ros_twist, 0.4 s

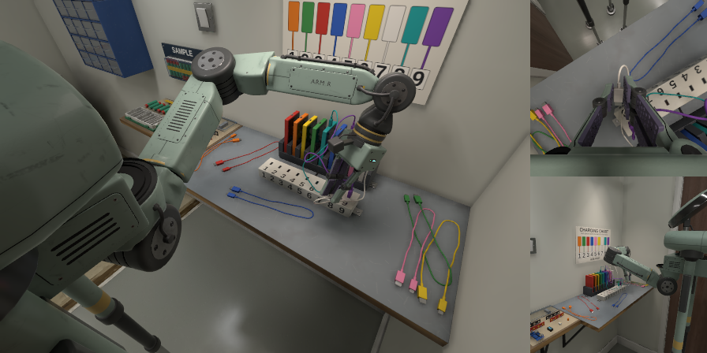R 584 -201 113, -31 19 -93, 52 86 0, 16. Base. Camera 168 -330 534, 58 47 -66, 60 -80 -4

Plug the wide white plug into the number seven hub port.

twist: {linear: {x: 0.021, y: -0.004, z: -0.084}, angular: {x: 0.09, y: 0.29, z: 1.13}}
gripper: {position: 0.013}
cmd_vel: {linear: {x: 0.000, y: 0.000}, angular: {z: 0.000}}
